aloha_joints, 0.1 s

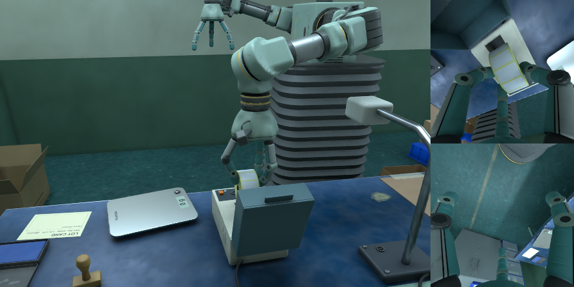R joints 106 11 -81 92 -118 126 129, 452 9 383, 0 0 -100, 0 100 0, 142, tips 0 -82 147, 71 41 147, -71 41 147. L joints 100 76 -114 59 -112 94 -42, 407 697 173, -1 6 -100, 100 7 -1, 36, tips 0 39 147, 17 -9 147, -17 -9 147. Torso joints 378. Camera 529 1293 497, -6 -92 -38, -100 7 -1
[1.746, 1.325, -1.990, 1.024, -1.955, 1.638, -0.737, 0.25, 0.000, 0.039, 0.147, 0.017, -0.009, 0.147, -0.017, -0.009, 0.147, 1.855, 0.200, -1.416, 1.605, -2.058, 2.202, 2.249, 1.00, 0.000, -0.082, 0.147, 0.071, 0.041, 0.147, -0.071, 0.041, 0.147, 0.378]

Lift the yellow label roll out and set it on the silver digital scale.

[1.771, 1.259, -2.043, 1.047, -1.992, 1.617, -0.804, 0.15, 0.000, 0.019, 0.141, 0.013, 0.002, 0.143, -0.012, 0.002, 0.142, 1.855, 0.201, -1.416, 1.606, -2.058, 2.201, 2.249, 1.00, 0.000, -0.082, 0.147, 0.071, 0.041, 0.147, -0.071, 0.041, 0.147, 0.379]
